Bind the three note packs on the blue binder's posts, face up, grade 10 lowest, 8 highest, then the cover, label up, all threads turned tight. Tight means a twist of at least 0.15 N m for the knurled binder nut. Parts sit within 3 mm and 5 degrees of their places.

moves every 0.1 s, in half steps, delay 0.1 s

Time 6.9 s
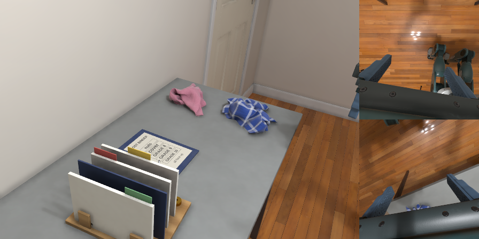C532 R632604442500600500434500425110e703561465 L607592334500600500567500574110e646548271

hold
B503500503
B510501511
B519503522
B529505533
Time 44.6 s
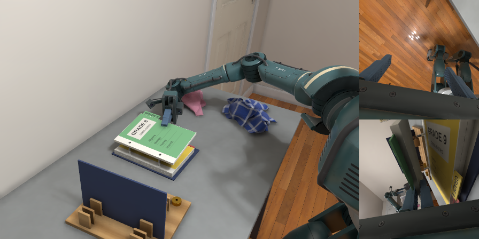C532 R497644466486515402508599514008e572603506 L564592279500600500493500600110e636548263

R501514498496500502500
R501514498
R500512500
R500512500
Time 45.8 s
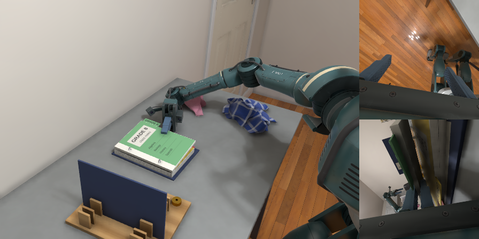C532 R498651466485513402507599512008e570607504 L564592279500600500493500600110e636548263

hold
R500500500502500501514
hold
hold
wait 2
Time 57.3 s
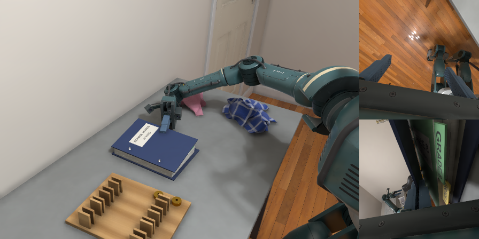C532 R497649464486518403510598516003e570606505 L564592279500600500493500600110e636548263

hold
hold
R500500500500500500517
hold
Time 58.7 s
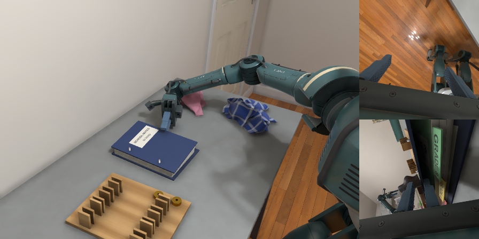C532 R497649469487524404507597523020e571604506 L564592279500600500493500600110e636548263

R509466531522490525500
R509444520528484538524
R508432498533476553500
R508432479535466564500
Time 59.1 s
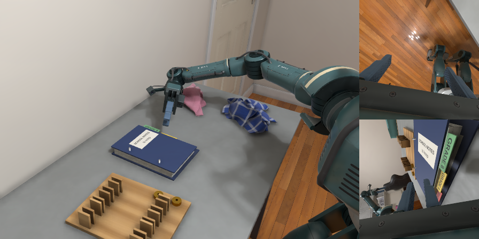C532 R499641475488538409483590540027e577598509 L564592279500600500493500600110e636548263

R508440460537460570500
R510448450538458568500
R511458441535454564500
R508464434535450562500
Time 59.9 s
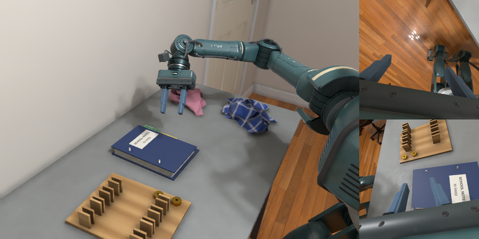C532 R503622448492575435401501514044e578590510 L564592279500600500493500600110e636548263

R509492421535434545500
R509496421535432543500
R509502421532430539500
R507506420530428535500
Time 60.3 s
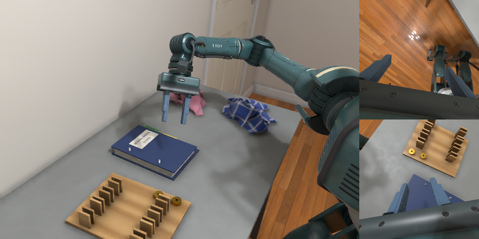C532 R505621433494587450409475467044e566587503 L564592279500600500493500600110e636548263

R509512421530426531500e433478449
R510518424533424527500
R509526428531420522500
R507532431529420518500
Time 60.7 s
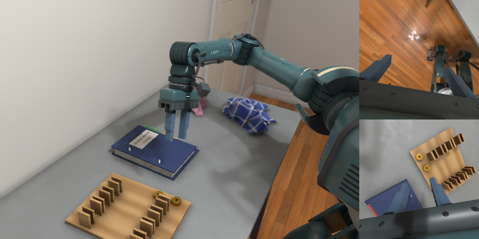C532 R507624416497595470449472419044e551584491 L564592279500600500493500600110e636548263

R507544436528420515500
R505554442529420511500e446498424
R506562457526426507500e457506433
R505560470521438504500e468510445
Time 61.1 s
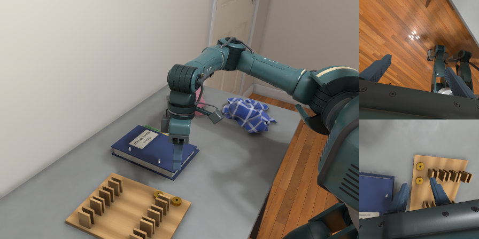C532 R508634403500600490507490401044e539584475 L564592279500600500493500600110e636548263

R503546483513458501500
R501530491507476500500
R499514497504488500500
R500504500
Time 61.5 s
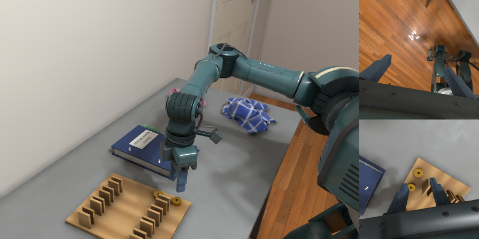C532 R509643400500600500535499406044e536586470 L564592279500600500493500600110e636548263

hold
hold
R500508500
R502518501
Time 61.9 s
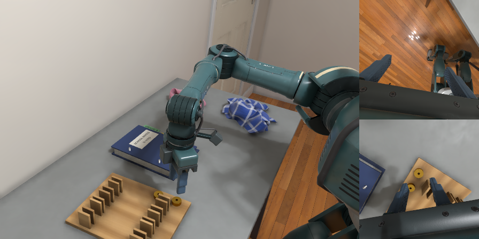C532 R508643400500600500536500407044e536586470 L564592279500600500493500600110e636548263

R502534501
R502546501
R502550501
R502548501
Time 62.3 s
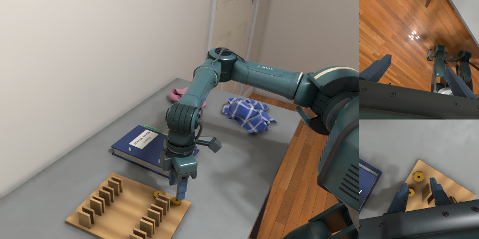C532 R509651400500600500536500407044e536590470 L564592279500600500493500600110e636548263

R500540500
R500530500
R500518500
R500510500
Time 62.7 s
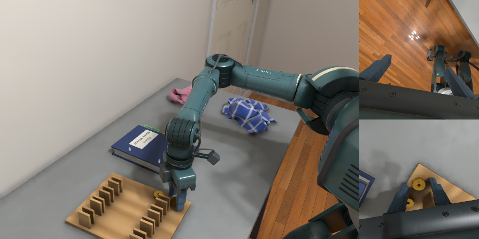C532 R509659400500600500536500407044e536594470 L564592279500600500493500600110e636548263

hold
hold
R500504500500500500478
hold
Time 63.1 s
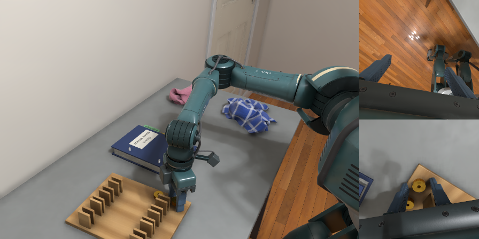C532 R509660400500600500536500407042e536594470 L564592279500600500493500600110e636548263

hold
hold
hold
hold
R500504500500500500496
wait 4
R500496500
R500486500
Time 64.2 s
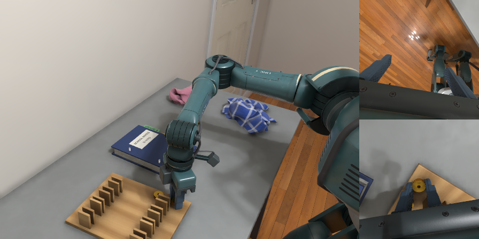C532 R509660400500600500536500407025e536594470 L564592279500600500493500600110e636548263

R500462500
R499438502
R497418508
R494406517
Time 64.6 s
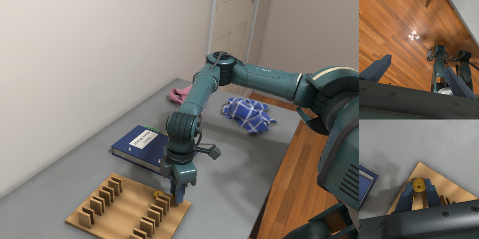C532 R509650400500600500536500407025e537588471 L564592279500600500493500600110e636548263

R487404537e517454525
R480410556501496498500e522458530
R470430578501492498500e529476544
R465454594500490500500e536488553
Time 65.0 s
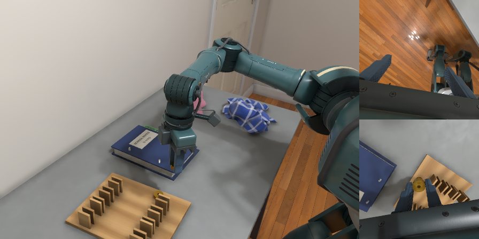C532 R505630410500600500538500407025e541580478 L564592279500600500493500600110e636548263

R464488600500486500500
R465520594500486500500
R474550573500490500500
R481562549500494500500
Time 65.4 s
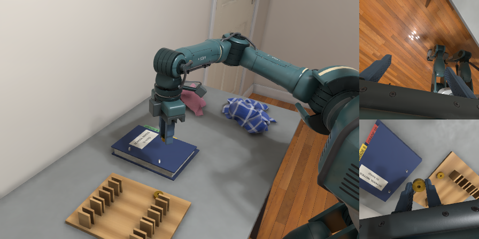C532 R498630430500600499546499411025e548583487 L564592279500600500493500600110e636548263

R490552527502496501500
R496534510
R500514500
hold
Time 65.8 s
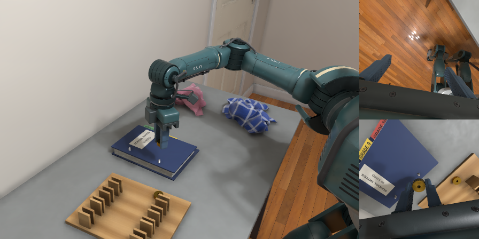C532 R496639435500600500548500412025e549587489 L564592279500600500493500600110e636548263

hold
R498508499
R498518499
R498534499
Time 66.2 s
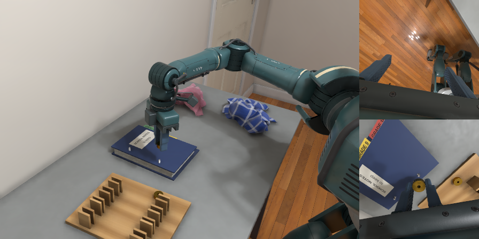C532 R496641435500600500548500412025e549588489 L564592279500600500493500600110e636548263

R497544498
R497544498
R498536499
R500528500
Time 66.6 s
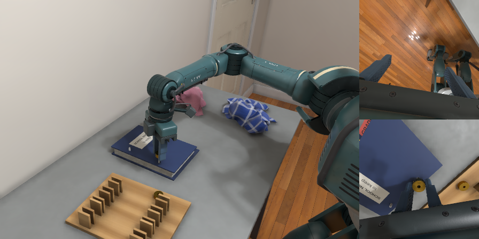C532 R495650435500600500548500412025e548591488 L564592279500600500493500600110e636548263

R500518500
R500512500
R500508500
hold
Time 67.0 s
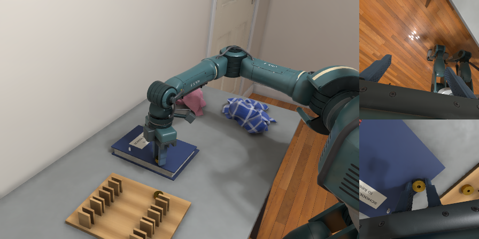C532 R495653435500600500548500412025e548592488 L564592279500600500493500600110e636548263

hold
hold
R500500500500526500500
R500504500500554500500e502496501
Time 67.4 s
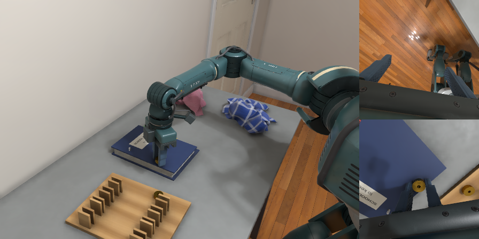C532 R495654435500600500542500409025e548593488 L564592279500600500493500600110e636548263

R500504500500584500500
R500504500500606500500
R500504500500618500500
R502502501500620500500e502498501
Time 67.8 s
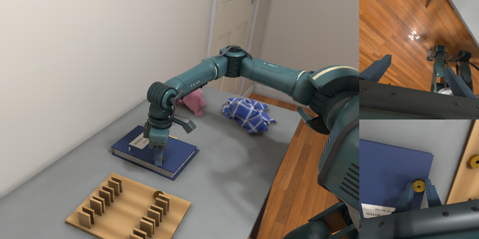C532 R495654435500600500470500404025e548592488 L564592279500600500493500600110e636548263

R502502501498620499500
R502502501498620499500
R501502498500620500500
R501500498500620500500e499494497
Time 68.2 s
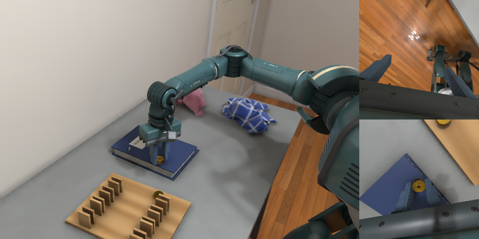C532 R496654435500600500407500463025e548592489 L564592279500600500493500600110e636548263

R501500498500620500500
R501500498500620500500
R501500498500622500500
R501500498500622500500
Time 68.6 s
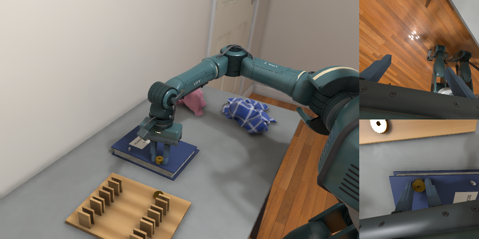C532 R496654435500600500413500549025e549592489 L564592279500600500493500600110e636548263

R499500497500620500500e500498500
R499500497500620500500
R499500497500620500500
R499500497500620500500e498496499 Le499500502
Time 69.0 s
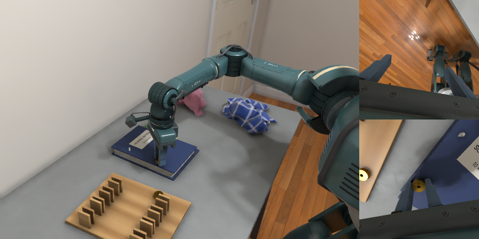C532 R496654435500600500484500599025e548592489 L564592279500600500493500600110e636548263

R499502497500620500500
R499502497500620500500
R498502499500620500500
R498502499498622499500
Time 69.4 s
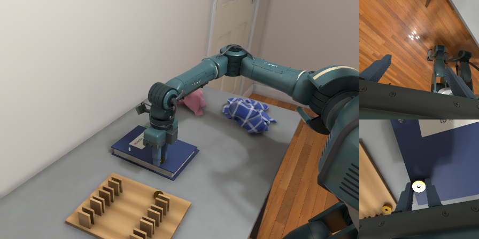C532 R496654434500600500567500575025e548592489 L564592279500600500493500600110e636548263

R498502499500622500500e498494499 Le502500501
R498502499500616500500
R498502499500596500500
R498502499500566500510
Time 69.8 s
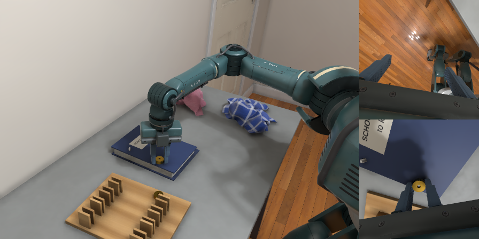C532 R496654434500600500600500502025e548591488 L564592279500600500493500600110e636548263

R500500500500512500507
R500500500500462500500
R502500501500420500500
R502500501500392500500
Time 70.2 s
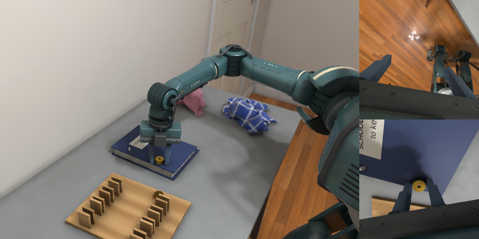C532 R496654434500600500598500521032e548591488 L564592279500600500493500600110e636548263

R502500501500380500500e502494501
R502498501500380500500
R502498501500380500500
R499500502500380500500
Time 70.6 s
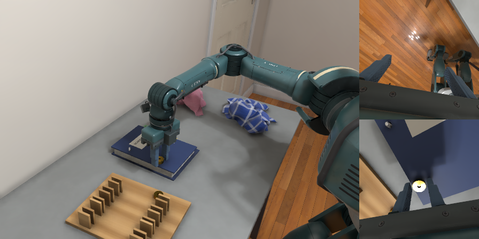C532 R496654434500600500545500589032e548591489 L564592279500600500493500600110e636548263

R499500502500380500500
R499498502500380500500
R501498503500380500500
R499500502500380500500e502494501
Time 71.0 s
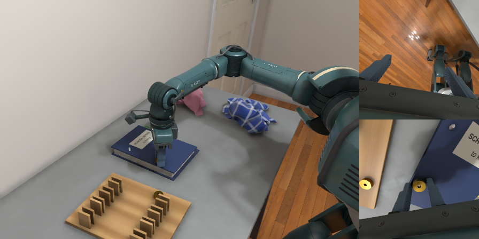C532 R496653435500600500459500591032e548592489 L564592279500600500493500600110e636548263

R500500500500380500500
R498500499499380502500
R499500502498380499500
R499500502500380500500
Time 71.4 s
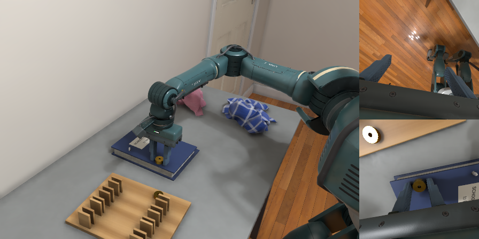C532 R496653435500600500403500526032e548592489 L564592279500600500493500600110e636548263

R498498499500378500500
R498500499500378500500e500498500
R498500499500380500500
R498500499500380500500
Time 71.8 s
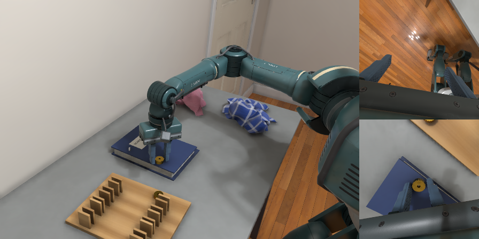C532 R495653435500600500420500440032e548592489 L564592279500600500493500600110e636548263

R500500500500380500500
R500498500500380500500e499494497
R501498498500380500500
R499498497500384500500
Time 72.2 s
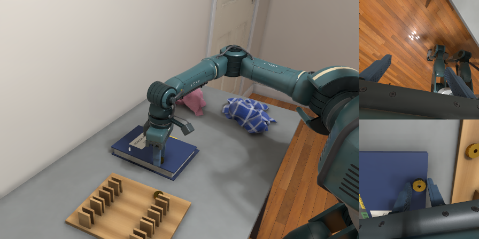C532 R495653435500600500496500400032e548592488 L564592279500600500493500600110e636549264

R499500497500404500500
R500500500500434500490
R500500500500488500500
R500500500500540500500
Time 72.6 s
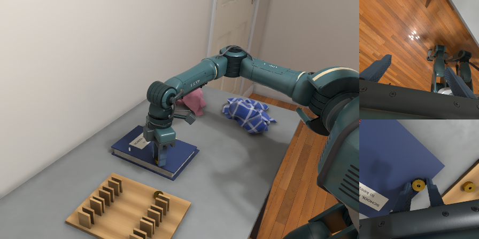C532 R495653435500600500536500407025e548592488 L564592279500600500493500600110e636548264

R500500500500582500500
R502500501500606500500e500494500
R502500501500618500496
R502500501500620500500
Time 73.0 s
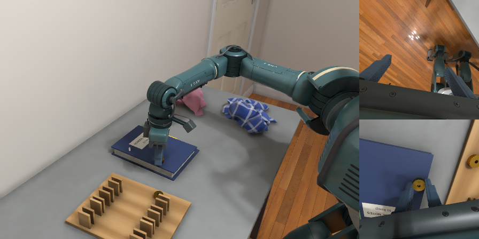C532 R495653435500600500470500404025e548591489 L564592279500600500493500600110e636548263

R502500501500620500500
R502500501500620500500
R503500499500620500500e502494501
R501500498500620500500
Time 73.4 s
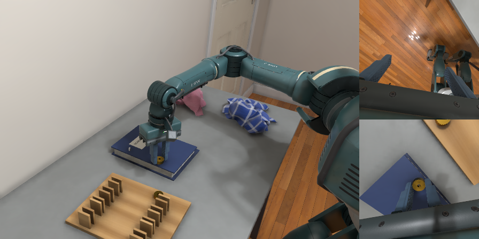C532 R496653435500600500404500473025e548592489 L564592279500600500493500600110e636548263

R501500498498620499500
R501500498498622499500
R501502498500622500500
R501502498500620500500e500498500
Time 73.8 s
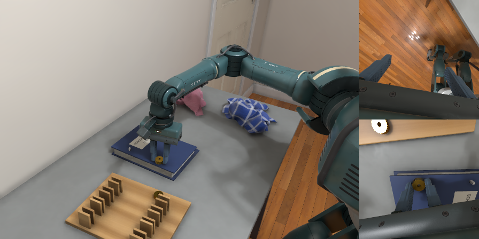C532 R496653435500600500413500550025e549592489 L564592279500600500493500600110e636548263

R501502498500620500500
R499502497500620500500
R499502497500620500500e498496496
R499502497500620500500
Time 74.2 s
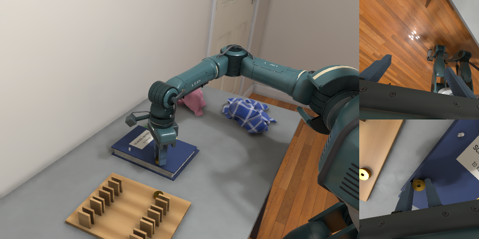C532 R496653435500600500484500599025e548591489 L564592279500600500493500600110e636548263

R499502497500620500500
R498502499500622500500
R498502499500622500500
R498502499500620500500e500498500
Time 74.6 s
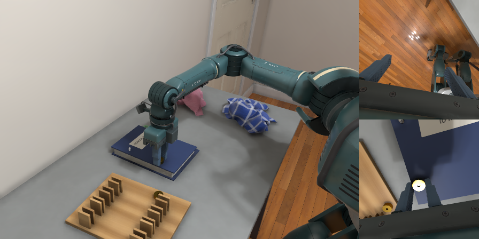C532 R496653434500600500567500574025e548591489 L564592279500600500493500600110e636548264

R498502499500620500500
R498502499500616500500
R498502499498596499500
R498502499498570499500e502492501
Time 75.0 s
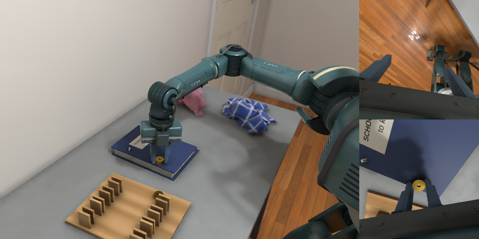C532 R496653434500600500600500502025e548591488 L564592279500600500493500600110e636548263

R500502500500538500500
hold
R500502500500502500500
hold
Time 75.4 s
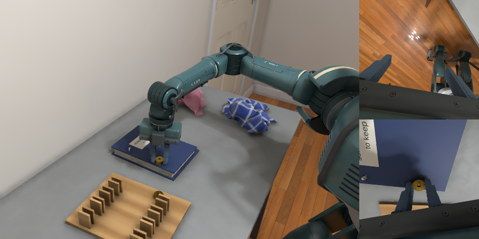C532 R496653434500600500599500485025e548590488 L564592279500600500493500600110e636548263

R500502500500496500510
R500502500500474500507
R500500500500448500500
R500498500500418500500
R502500501500394500500
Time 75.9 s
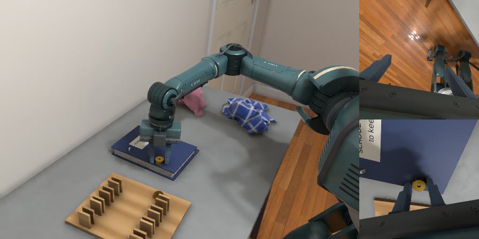C532 R496653434500600500599500512032e548591488 L564592279500600500493500600110e636548263

R502500501500382500500
R502500501500380500500
R499500502500380500500
R499500502500380500500e502496501
